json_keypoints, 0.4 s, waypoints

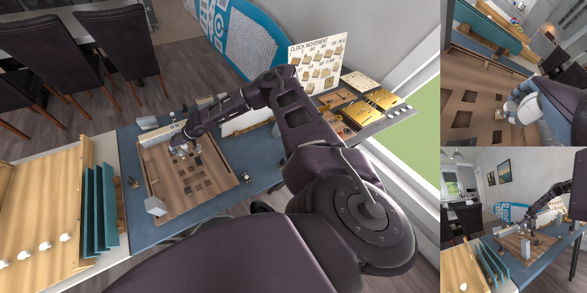R 473 -9 75, -3 5 -100, 45 89 3, 17, tips 12 25 104, 20 55 105, 5 55 105, -9 36 47, -18 35 43. Base. Head -25 58. Camera 114 -31 629, 48 -22 -85, -42 -91 0
{"arm": {"points": [476.0, -14.2, 194.7, 464.6, -25.2, 74.3, 481.3, 8.0, 75.4], "thumb": [11.9, 24.8, 104.0], "index": [19.6, 54.6, 105.5], "middle": [5.2, 54.7, 104.9], "ring": [-8.9, 35.7, 47.1], "little": [-18.4, 34.8, 42.9]}, "base": [0.0, 0.0, 0.000], "head": [-0.435, 1.011]}

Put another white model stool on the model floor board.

{"arm": {"points": [475.8, -13.8, 198.7, 467.9, -18.7, 78.5, 477.9, 1.4, 79.2], "thumb": [13.8, 37.7, 99.7], "index": [18.4, 46.6, 103.3], "middle": [4.9, 48.1, 102.6], "ring": [-8.1, 35.1, 46.8], "little": [-17.9, 33.8, 43.6]}, "base": [0.1, 0.4, 0.000], "head": [-0.432, 1.012]}
